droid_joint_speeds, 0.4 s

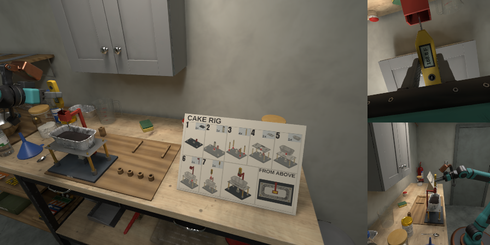R joints -9 -33 109 -29 38 30, 500 -1 364, 93 -16 -34, 17 99 1, 32. Base. Camera -114 -593 611, 86 14 -49, 14 -99 -5

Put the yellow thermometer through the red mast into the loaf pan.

[0.01, -0.03, 0.17, -0.09, -0.12, 0.11, 0.77, 0.000, 0.000, 0.000]
